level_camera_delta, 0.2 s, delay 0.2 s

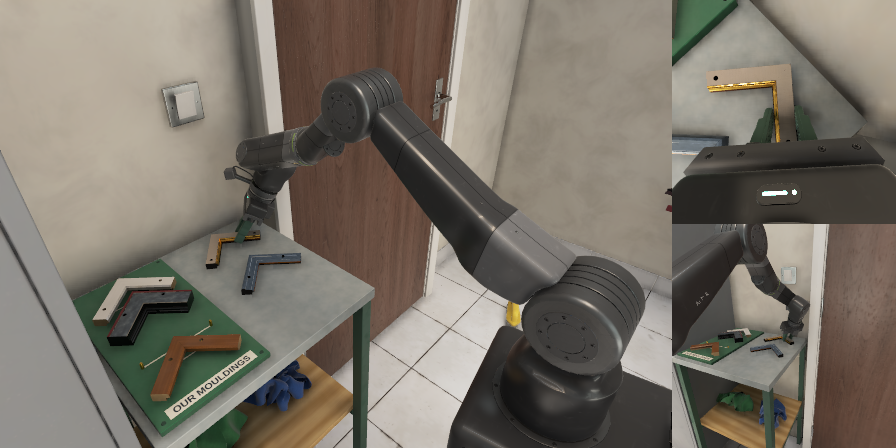R -259 613 913, -51 86 -7, -14 0 99, 30. Base. Camera 633, -1 54 84, 100 2 0

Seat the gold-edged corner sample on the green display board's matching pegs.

R500491500500500500470 B500500500
